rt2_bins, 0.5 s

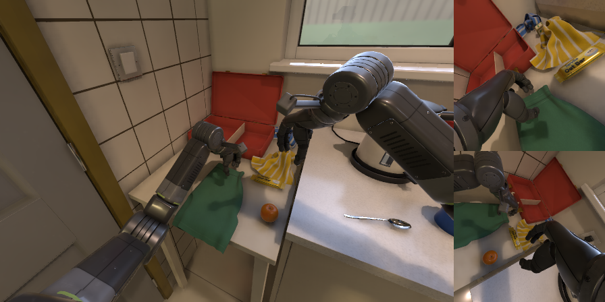R 546 31 1053, 0 0 -100, 82 57 0, 46, tips 15 17 124, 24 77 125, 6 78 125, -10 40 66, -21 39 60. L 643 230 874, 0 0 -100, -99 16 0, 45, tips 15 -17 124, 24 -77 126, 7 -77 125, -10 -40 66, -21 -39 59. Base. Head 21 29. Camera 134 34 1330, 76 32 -57, 36 -93 -4

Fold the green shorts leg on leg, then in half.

0 128 128 128 128 128 128 134 128 128 128 128 128 128 128 128 128 128 128 128 128 128 128 128 128 123 128 128 128 134 128 128 128 128 128 128 128 128 128 128 128 128 128 128 128 128 128 128 128 128
